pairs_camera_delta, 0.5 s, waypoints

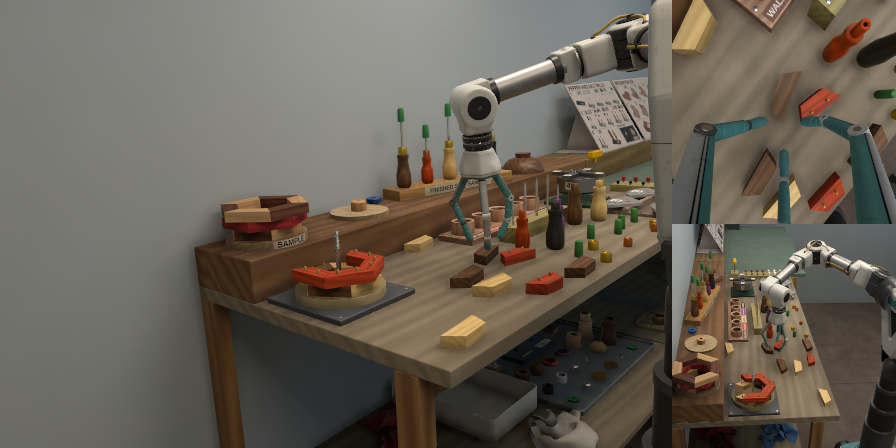R 326 31 1299, 16 93 33, 78 9 -62, 59, tips 0 -36 200, 31 18 199, -31 18 200. Base. Camera 403, -7 -97 -22

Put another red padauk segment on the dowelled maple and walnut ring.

position x=+69 y=+7 z=+25 rotation rx=+1.6 ry=+21.4 rz=+4.1 thumb thumb_x=+0 thumb_y=+0 thumb_z=+0 index index_x=-1 index_y=+0 index_z=+0 middle middle_x=+1 middle_y=+0 middle_z=+0 | base forward=+0 left=+0 turn_left=+0.0
